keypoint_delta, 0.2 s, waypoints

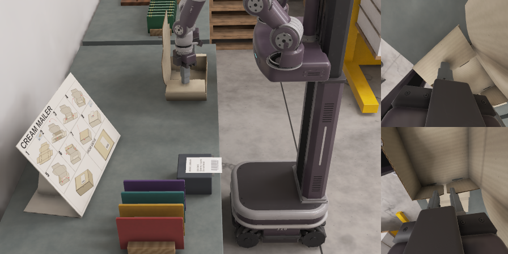R -39 1024 1968, 0 100 0, -100 0 5, 28. L -50 1008 1725, 1 100 -7, -59 6 81, 0. Base. Camera 1103, -2 58 81, 100 3 0

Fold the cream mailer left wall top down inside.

R501507500506500500497500500 L500511500498501504503500496 B500500500
